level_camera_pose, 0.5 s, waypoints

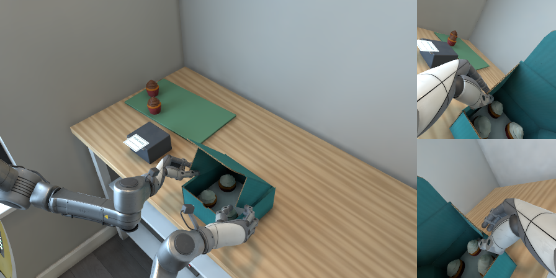R 54 824 611, 20 41 89, 97 2 -23, 28, tips 15 29 134, 25 73 135, 7 73 135, -11 74 131. L -70 827 762, 89 41 19, 22 -3 -98, 0, tips 17 -42 134, 17 -62 136, 7 -48 71, -11 -46 63. Base. Camera 966, -2 67 74, 100 3 0
R513706403520541589597502477028t500500500i500500500m500500500r500500500 L483707440589541519522497402000t500500500i500500500m500500500r500500500 B500500500

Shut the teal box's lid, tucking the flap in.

R511695399513549586599498487063t497482500i500517500m500518500r500518500 L483707440589541518521497402000t501493498i501508497
